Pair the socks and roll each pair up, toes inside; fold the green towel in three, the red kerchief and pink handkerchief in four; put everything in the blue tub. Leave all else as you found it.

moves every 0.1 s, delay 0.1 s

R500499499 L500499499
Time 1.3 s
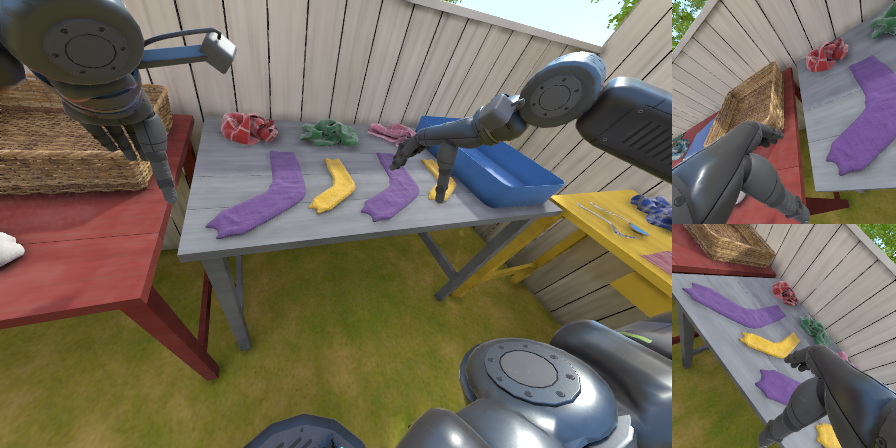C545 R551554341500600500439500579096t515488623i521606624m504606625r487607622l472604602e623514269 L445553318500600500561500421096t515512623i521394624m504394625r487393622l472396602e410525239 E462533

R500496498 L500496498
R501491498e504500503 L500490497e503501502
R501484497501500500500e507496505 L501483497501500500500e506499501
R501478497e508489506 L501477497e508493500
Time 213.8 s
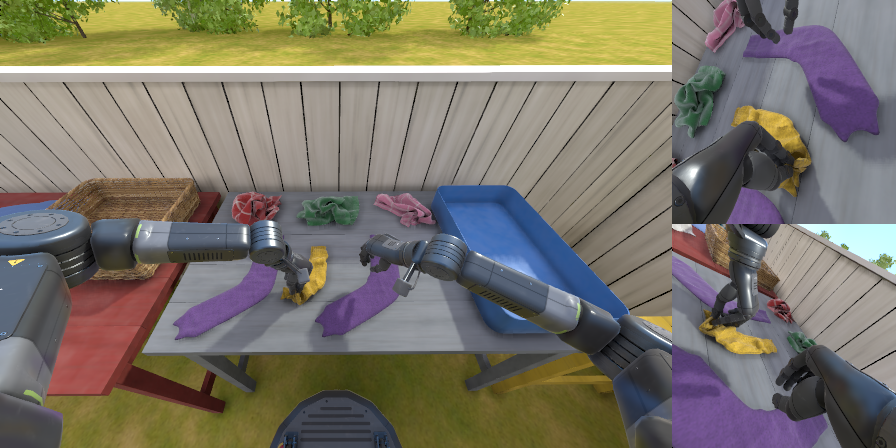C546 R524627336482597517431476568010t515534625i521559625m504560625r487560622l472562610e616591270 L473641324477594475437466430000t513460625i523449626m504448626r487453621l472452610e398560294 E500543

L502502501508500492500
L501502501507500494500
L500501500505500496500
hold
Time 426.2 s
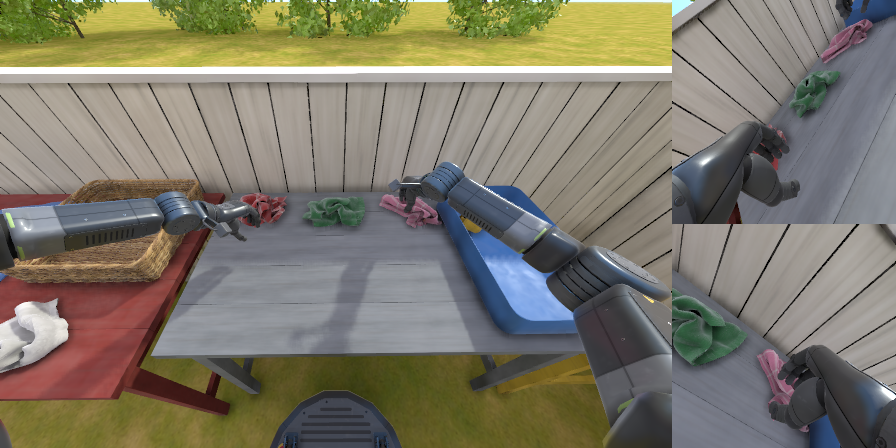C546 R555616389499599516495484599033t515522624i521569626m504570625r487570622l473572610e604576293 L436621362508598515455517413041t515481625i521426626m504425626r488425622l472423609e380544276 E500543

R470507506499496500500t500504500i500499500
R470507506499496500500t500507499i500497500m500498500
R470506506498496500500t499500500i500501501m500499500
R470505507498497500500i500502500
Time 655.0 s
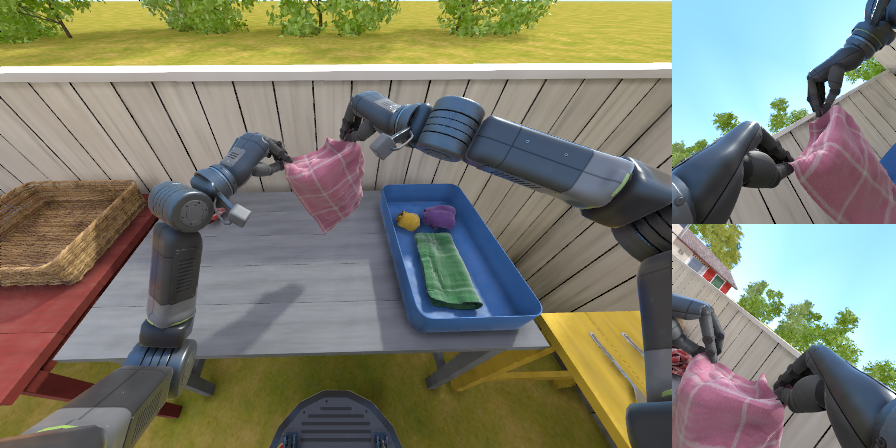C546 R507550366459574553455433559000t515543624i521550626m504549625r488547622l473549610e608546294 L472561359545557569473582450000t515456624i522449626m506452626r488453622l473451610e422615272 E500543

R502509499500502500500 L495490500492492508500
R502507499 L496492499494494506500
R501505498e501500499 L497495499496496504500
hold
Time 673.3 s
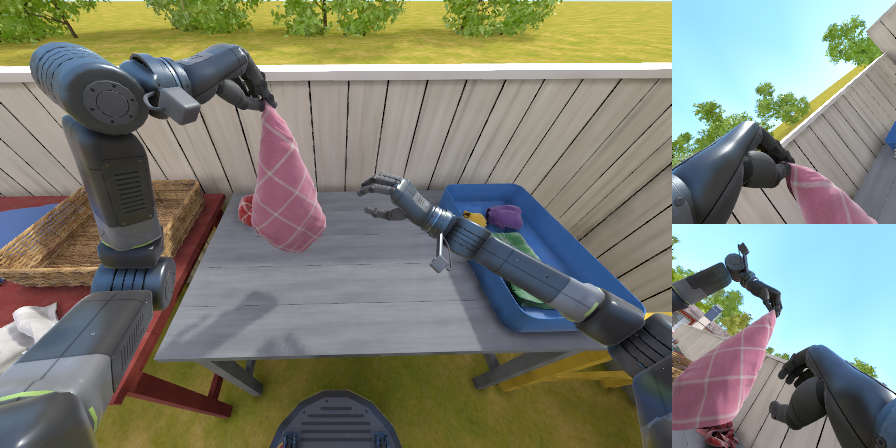C546 R519581349421540546466408520034t515522624i521571626m504571625r487572622l472574609e620586269 L470530354540571558459571442000t515456624i522449626m506451627r488453622l473451610e415584296 E500543

R500501496503495506500 L501494494500518500500t505467482
R500501496503495506500 L501494493500518500500
R500500496502495507500 L500494493500518500500
R499500496502496507500 L500494494500518500500
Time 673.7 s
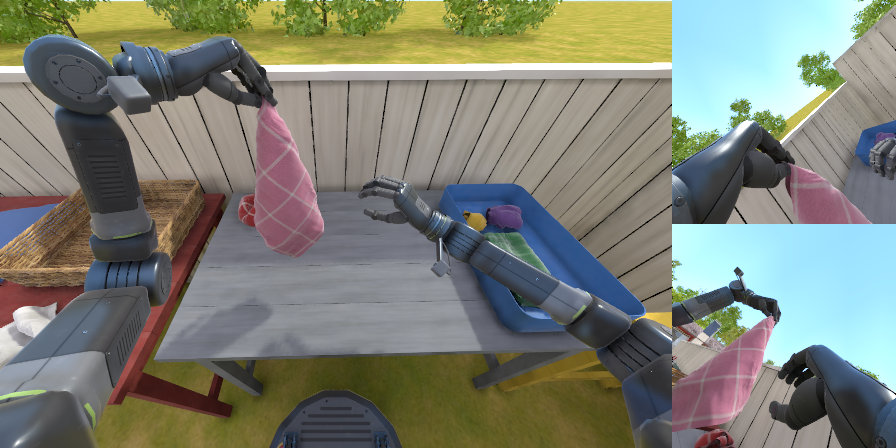C546 R519581347414530542473405514034t515522624i521571626m504571625r487572622l472574609e618590268 L471528352554571545446571455000t515456624i522449626m506450627r488453622l473451610e414582296 E500543

R499501496503496506500 L501494494500518500500
R499501496503495506500 L501494494500518500500
R499501496503495507500 L501493493500517500500
R498501496502495507500 L501493493500518500500
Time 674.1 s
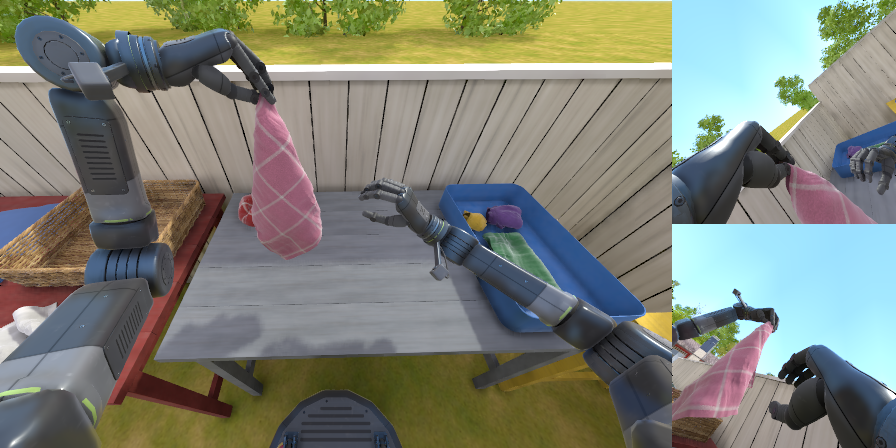C546 R519582346409521537481402509034t515522624i521571626m504571625r487572622l472574609e615593269 L472526349564571530436571470000t514456624i522450626m506450628r488453622l473451610e416579299 E500543

R498501497502496506500 L501494493500518500500
R498501497503496506500 L501494494500518500500
R498501496503495507500 L502494494500517500500
R497500496502495507500 L502494494500517500500
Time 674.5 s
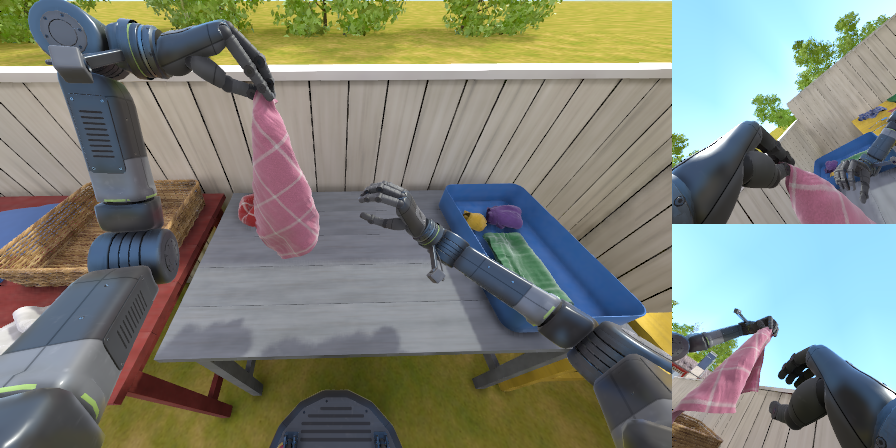C546 R518582344406511532491401505034t515522624i521571626m504571625r487572622l472574609e612597270 L473524346570571513430571488000t513456624i522450626m506449628r488453622l473451610e419573302 E500543

R497500497502496506500 L502494493500517500500
R497501497503496506500 L501493493500518500500
R496501496503495507500 L502493493500518500500t507467482
R496501496502495506500 L502494493500517500500e505479505
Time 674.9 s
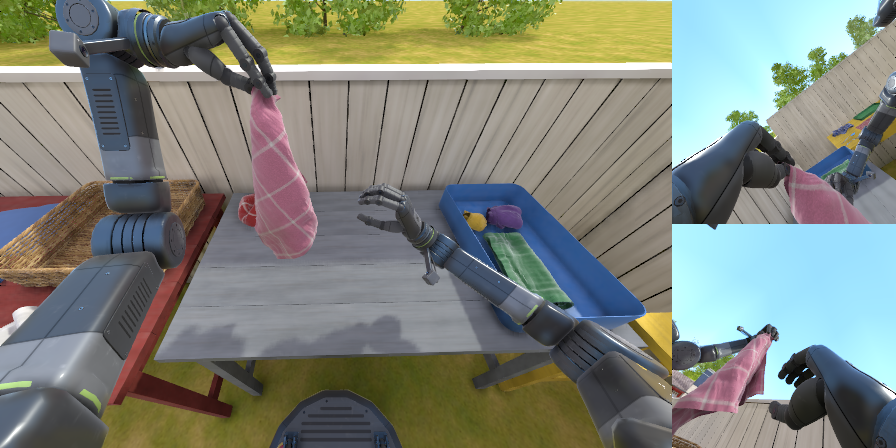C546 R517582343403500525500400501034t515522624i521571626m504571625r487572622l472574609e607600272 L474521343571570494430571506000t513455624i522451625m506448628r488453622l473451610e424566305 E500543

R497500497502496505500 L502495494500514501500e500482502
R498500498502497504500 L500496495500510501500e500486501
R498499498 Le501493501
L500498498
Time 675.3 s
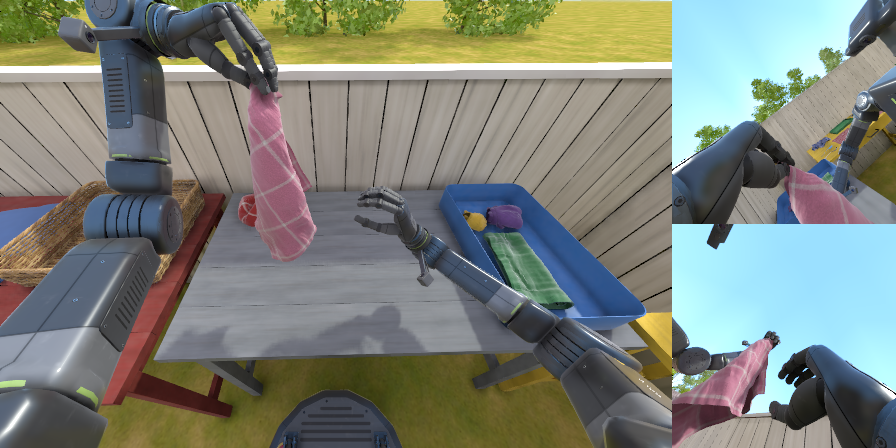C546 R516583342402492520508400498034t515522624i521571626m504571625r487572622l472574609e603602273 L474520340568571480432570520000t512455624i522451625m506448628r488453622l473451610e425559307 E500543

hold
hold
hold
hold
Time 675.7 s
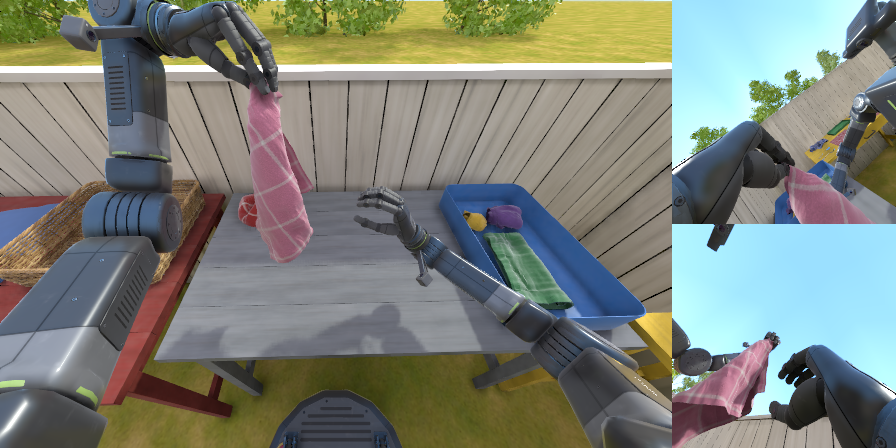C546 R515583342402491519509400498034t515522624i521571626m504571625r487572622l472574609e603602274 L474520340567571479432570521000t512455624i522451625m506448628r488453622l473451610e425558307 E500543

L501499499
hold
hold
hold
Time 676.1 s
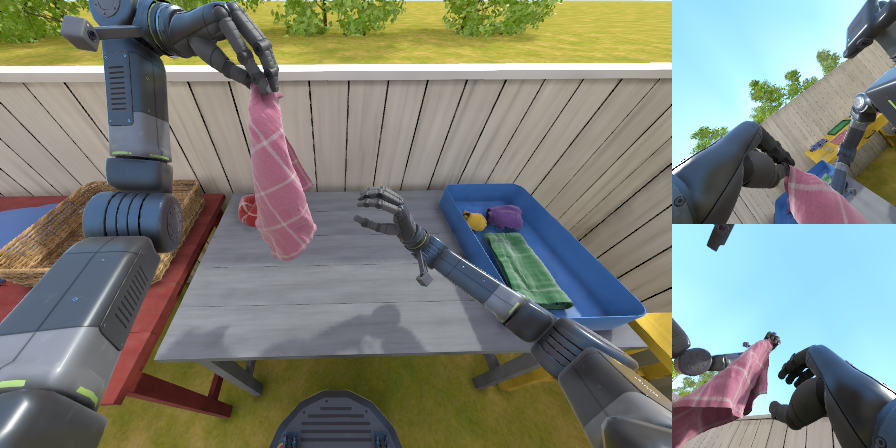C546 R515583342402491519509400498034t515522624i521571626m504571625r487572622l472574609e603602274 L475520340567571479432570521000t512455624i522451625m506448628r488453622l473451610e426558307 E500543

hold
hold
hold
hold
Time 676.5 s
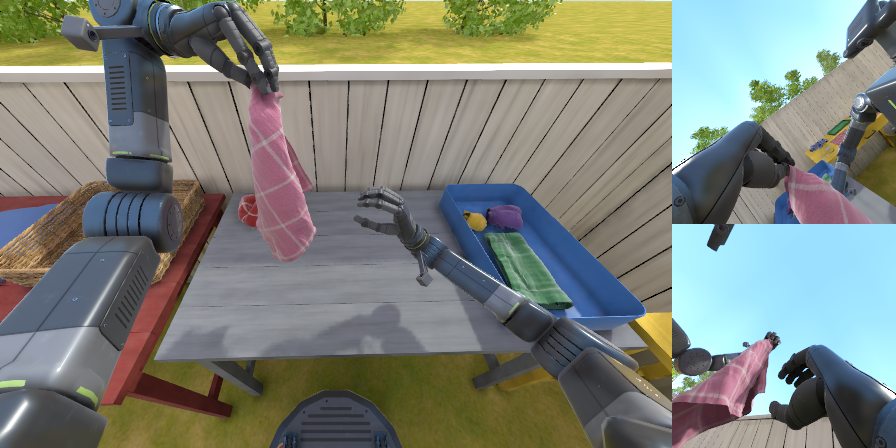C546 R515583342402491519509400498034t515522624i521571626m504571625r487572622l472574609e603602274 L475520340567571479432570521000t512455624i522451625m506448628r488453622l473451610e426558307 E500543

hold
hold
hold
hold
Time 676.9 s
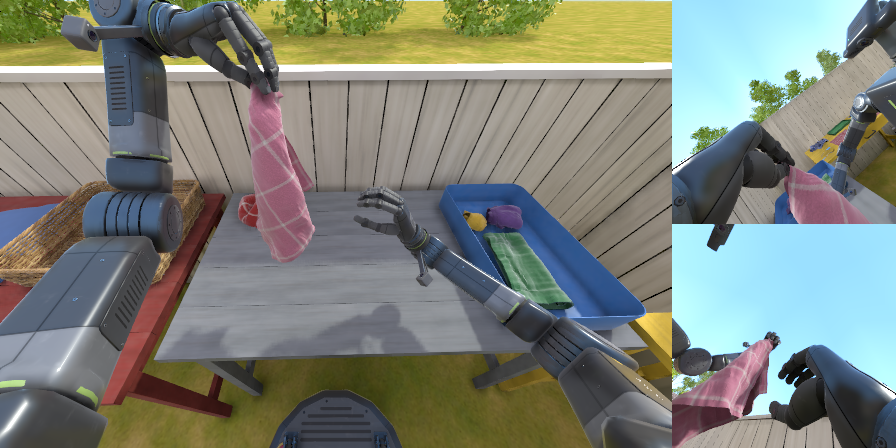C546 R515583342402491519509400498034t515522624i521571626m504571625r487572622l472574609e603602274 L475520340567571479432570521000t512455624i522451625m506448628r488453622l473451610e426558307 E500543

hold
hold
hold
hold
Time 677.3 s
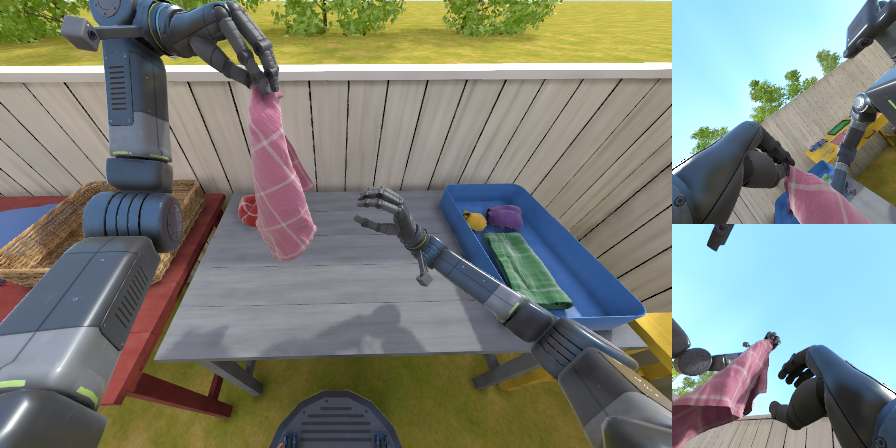C546 R515583342402491519509400498034t515522624i521571626m504571625r487572622l472574609e603602274 L475520340567571479432570521000t512455624i522451625m506448628r488453622l473451610e426558307 E500543

hold
R499497500496500499500t500504500i500496500m500496500r500496500l500496500
R498495501492499499500t500507499i500496499m500499500
R497493501488499498500t500502500i500497500m500499500r500498500l500498500
R495491501486498497500t500504499i500497499m500499500r500499500l500499500
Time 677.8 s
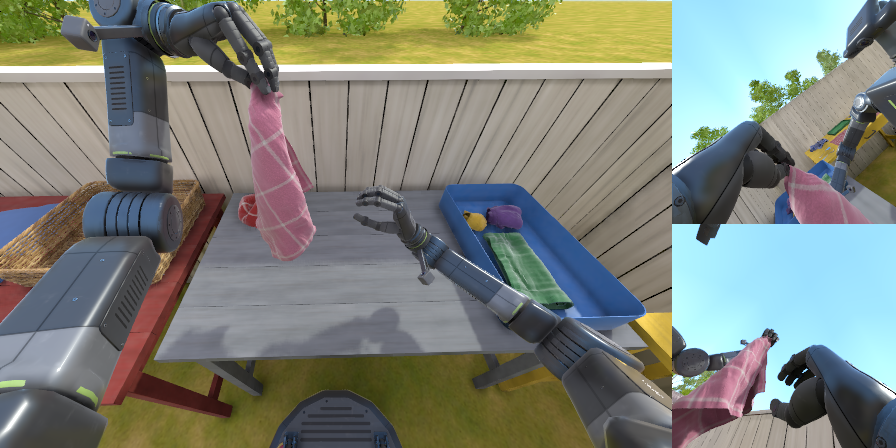C546 R515582342402494519507400506027t515527624i521568625m504569625r487569622l472571609e604602273 L475520340567571479432570521000t512455624i522451625m506448628r488453622l473451610e426558307 E500543

R495489502484498497500t501511497i500493498m500496499
R495489503484498497500t499500500i500499500m499500500l500499500
R495490503483498496500t500505499i500498500m500499500
R494491503483498496500t499493502i500504502
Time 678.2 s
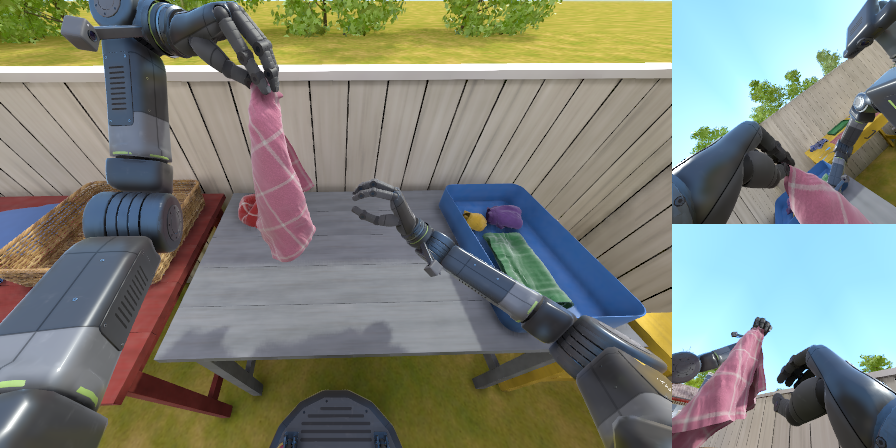C546 R513578344401503516502404529019t515532623i521564624m504568625r487568622l472570609e608598273 L475520340567571479432570521000t512455624i522451625m506448628r488453622l473451610e426558307 E500543

R494491503484499497500i500503501
R494491503484499497500
R493490503483498497500
R493491503483498496500
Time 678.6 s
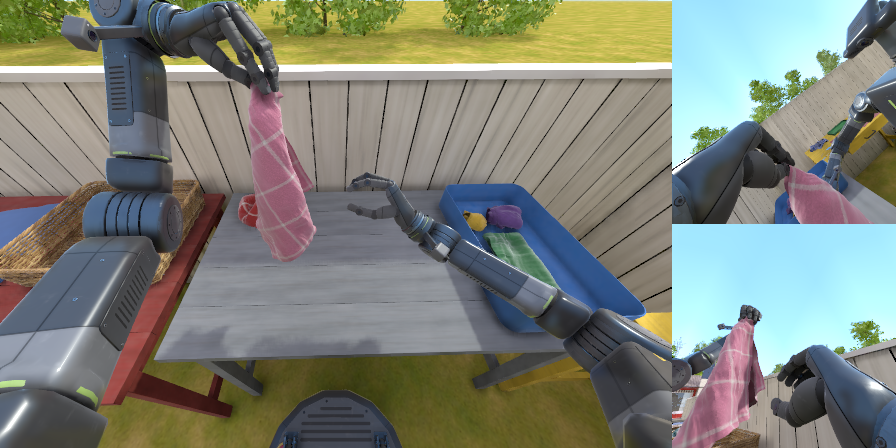C546 R510575345401511512496414551026t515527624i521567626m504567625r487568622l472570609e611593274 L475520340567571479432570521000t512455624i522451625m506448628r488453622l473451610e426558307 E500543

R493491503484498496500
R493492503484498497500
R493492503483499497500
R492492504483499496500
